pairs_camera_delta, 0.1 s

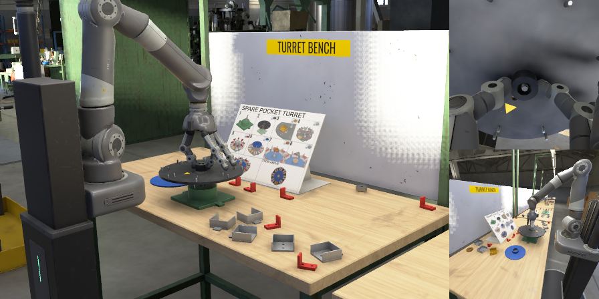R -79 44 1812, 4 98 20, 89 5 -45, 30, tips 0 -28 175, 30 108 170, 0 26 178, -30 108 170. Base. Camera 1450, -3 -97 -23

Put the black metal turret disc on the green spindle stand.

position x=+0 y=+1 z=+0 rotation rx=-0.1 ry=+0.0 rz=+0.0 grip=-15 thumb thumb_x=+0 thumb_y=+30 thumb_z=-13 index index_x=+0 index_y=+1 index_z=+0 middle middle_x=+0 middle_y=-46 middle_z=-25 ring ring_x=+0 ring_y=+1 ring_z=+0 | base forward=+0 left=+0 turn_left=+0.0
